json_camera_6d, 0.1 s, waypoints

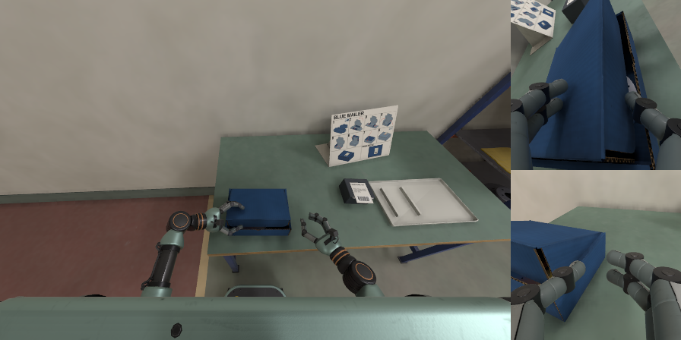R 210 199 683, -42 -52 74, 90 -34 27, 22, tips 0 -20 145, 12 20 146, -12 19 147. L -66 195 705, 82 6 57, 0 100 -9, 64, tips 0 40 146, 12 -38 146, -12 -44 147. Base. Head 0 52. Camera 1596, 0 -62 -78
{"right": {"position": [0.210, 0.199, 0.683], "rotation": [-0.114, -0.782, -0.613, 0.902, -0.340, 0.267], "gripper": 0.022, "thumb": [0.000, -0.020, 0.145], "index": [0.012, 0.020, 0.146], "middle": [-0.012, 0.019, 0.147]}, "left": {"position": [-0.066, 0.195, 0.705], "rotation": [0.571, -0.075, -0.818, -0.004, 0.996, -0.094], "gripper": 0.064, "thumb": [0.000, 0.040, 0.146], "index": [0.012, -0.038, 0.146], "middle": [-0.012, -0.044, 0.147]}, "base": [0.000, 0.000, 0.000], "head": [0.000, 0.900]}

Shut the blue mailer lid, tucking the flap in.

{"right": {"position": [0.211, 0.199, 0.683], "rotation": [-0.108, -0.780, -0.617, 0.906, -0.333, 0.262], "gripper": 0.022, "thumb": [0.000, -0.019, 0.145], "index": [0.012, 0.020, 0.146], "middle": [-0.012, 0.019, 0.147]}, "left": {"position": [-0.064, 0.210, 0.695], "rotation": [0.571, -0.088, -0.816, -0.002, 0.994, -0.109], "gripper": 0.045, "thumb": [0.000, 0.029, 0.144], "index": [0.012, -0.029, 0.145], "middle": [-0.012, -0.031, 0.146]}, "base": [0.000, 0.000, 0.000], "head": [-0.002, 0.899]}
